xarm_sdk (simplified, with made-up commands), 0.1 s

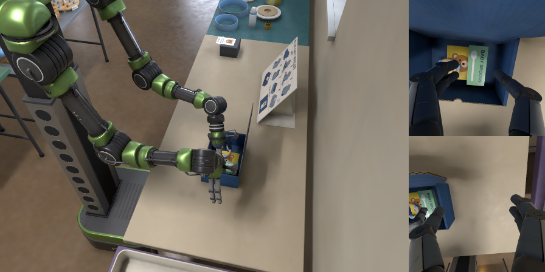R 604 -240 190, 20 -3 -98, -6 -100 2, 120, tips 0 -69 146, 12 68 147, -12 68 147. L 600 -41 122, 27 2 -96, -6 -100 -4, 64, tips 0 41 145, 12 -40 146, -12 -40 146. Base. Camera 672 -910 1243, -12 64 -75, 99 17 -1
right.set_servo_cartesian([604.3, -239.5, 190.3, 179.0, -11.7, -3.3])
right.set_gripper_position(808)
right.move_thumb(0.0, -69.0, 145.6)
right.move_index(11.5, 67.8, 147.0)
right.move_middle(-11.5, 68.0, 146.7)
left.set_servo_cartesian([599.8, -40.6, 121.9, -177.7, -15.8, -4.0])
left.set_gripper_position(430)
left.move_thumb(0.0, 40.8, 144.9)
left.move_index(11.5, -40.1, 146.4)
left.move_middle(-11.5, -40.3, 146.5)
base.move(0.0, 0.0, 0.0)

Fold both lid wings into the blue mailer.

right.set_servo_cartesian([609.1, -236.9, 186.8, 181.5, -16.1, 1.9])
right.set_gripper_position(744)
right.move_thumb(0.0, -61.0, 145.6)
right.move_index(11.5, 60.8, 147.0)
right.move_middle(-11.5, 60.0, 146.7)
left.set_servo_cartesian([600.5, -17.2, 135.4, -186.9, -16.1, -1.7])
left.set_gripper_position(380)
left.move_thumb(0.0, 36.2, 144.9)
left.move_index(11.5, -35.6, 146.4)
left.move_middle(-11.5, -35.8, 146.5)
base.move(0.1, 0.0, 0.0)
